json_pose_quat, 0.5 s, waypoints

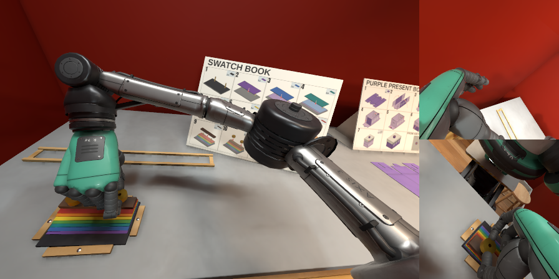R 449 53 36, 0 0 -100, -100 -1 0, 10, tips 17 30 106, 18 63 108, 7 45 62, -10 43 56, -22 42 51. L 238 329 386, 80 -49 -36, -48 -87 10, 96, tips 15 12 123, 21 -106 124, 4 -106 125, -13 -107 122, -28 -104 102. Base. Head -20 14. Camera 257 -32 307, 75 -33 -57, -32 -94 13
{"right": {"position": [0.449, 0.053, 0.036], "rotation": [0.000, -0.709, 0.705, -0.001], "gripper": 0.010, "thumb": [0.017, 0.030, 0.106], "index": [0.018, 0.063, 0.108], "middle": [0.007, 0.045, 0.062], "ring": [-0.010, 0.043, 0.056], "little": [-0.022, 0.042, 0.051]}, "left": {"position": [0.238, 0.329, 0.386], "rotation": [0.183, 0.806, -0.179, 0.534], "gripper": 0.096, "thumb": [0.015, 0.012, 0.123], "index": [0.021, -0.106, 0.124], "middle": [0.004, -0.106, 0.125], "ring": [-0.013, -0.107, 0.122], "little": [-0.028, -0.104, 0.102]}, "base": [0.000, 0.000, 0.000], "head": [-0.350, 0.250]}

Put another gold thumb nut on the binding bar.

{"right": {"position": [0.449, 0.054, 0.034], "gripper": 0.000, "thumb": [0.017, 0.034, 0.104], "index": [0.020, 0.055, 0.104], "middle": [0.007, 0.044, 0.063], "ring": [-0.011, 0.042, 0.057], "little": [-0.021, 0.041, 0.051]}, "head": [-0.348, 0.250]}
